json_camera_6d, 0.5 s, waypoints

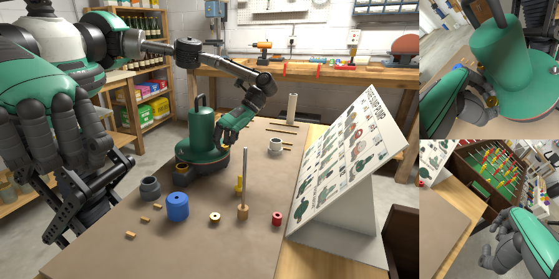R -143 32 241, 3 90 44, 94 13 -32, 14, tips 18 26 107, 17 68 108, 7 43 74, -10 41 66, -22 39 60. L 47 18 748, -13 86 50, 84 -18 52, 17, tips 17 -28 124, 24 -60 125, 6 -60 125, -10 -40 63, -21 -39 56. Base. Camera 1254, -3 -90 -43
{"right": {"position": [-0.143, 0.032, 0.241], "rotation": [0.345, -0.421, 0.839, 0.938, 0.129, -0.321], "gripper": 0.014, "thumb": [0.018, 0.026, 0.107], "index": [0.017, 0.068, 0.108], "middle": [0.007, 0.043, 0.074], "ring": [-0.010, 0.041, 0.066], "little": [-0.022, 0.039, 0.060]}, "left": {"position": [0.047, 0.018, 0.748], "rotation": [-0.533, -0.484, 0.694, 0.836, -0.178, 0.518], "gripper": 0.017, "thumb": [0.017, -0.028, 0.124], "index": [0.024, -0.060, 0.125], "middle": [0.006, -0.060, 0.125], "ring": [-0.010, -0.040, 0.063], "little": [-0.021, -0.039, 0.056]}, "base": [0.000, 0.000, 0.000]}

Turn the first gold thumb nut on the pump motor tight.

{"right": {"position": [-0.143, 0.032, 0.240], "rotation": [0.345, -0.423, 0.838, 0.938, 0.129, -0.321], "gripper": 0.014, "thumb": [0.018, 0.026, 0.107], "index": [0.018, 0.067, 0.108], "middle": [0.007, 0.043, 0.074], "ring": [-0.010, 0.040, 0.066], "little": [-0.022, 0.039, 0.060]}, "left": {"position": [0.048, 0.018, 0.747], "rotation": [-0.935, -0.258, 0.243, 0.325, -0.349, 0.879], "gripper": 0.020, "thumb": [0.015, -0.028, 0.124], "index": [0.023, -0.062, 0.125], "middle": [0.006, -0.057, 0.125], "ring": [-0.010, -0.040, 0.066], "little": [-0.021, -0.039, 0.059]}, "base": [0.000, 0.000, 0.000]}
